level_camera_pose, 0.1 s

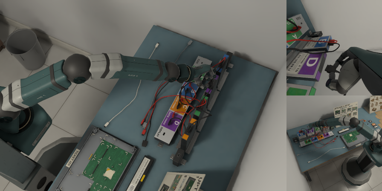R 199 1242 663, 53 78 -33, 66 -14 74, 9, tips 17 30 107, 18 63 108, 6 45 63. Base. Camera 1431, -7 89 45, 100 7 0
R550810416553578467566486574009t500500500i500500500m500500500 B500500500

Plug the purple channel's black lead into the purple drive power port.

R551810417559572463558494581000t501509496i501490496
